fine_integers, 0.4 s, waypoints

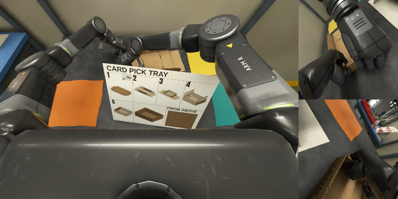R 485 142 24, 22 2 -98, -23 97 -3, 3, tips 17 41 122, 23 59 125, 5 59 123, -12 58 120, -27 59 109. L 572 156 36, -1 4 -100, -14 99 4, 1, tips 18 -35 106, 19 -55 105, 6 -46 61, -10 -43 56, -22 -42 51. Base. Head 0 66. Camera 60 2 573, 39 0 -92, 0 -100 0
48496,14238,2363,-3416,29034,-87,330,1663,4077,12176,2261,5932,12472,502,5883,12335,-1230,5791,12025,-2711,5946,10924,57170,15613,3615,2257,-31295,-699,112,1827,-3469,10632,1906,-5530,10502,598,-4633,6080,-1007,-4265,5562,-2192,-4190,5085,0,0,0,8,11519

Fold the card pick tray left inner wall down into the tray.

48446,14321,2351,-3459,29072,-103,0,2003,7032,10586,1973,3747,11461,507,5092,11946,-1208,5548,11935,-2718,5938,10926,57133,15595,2358,2278,-31233,-767,8,1927,-4569,10032,2006,-4930,10302,600,-4556,6280,-1023,-4289,5533,-2154,-4189,5083,12,-5,0,11,11515
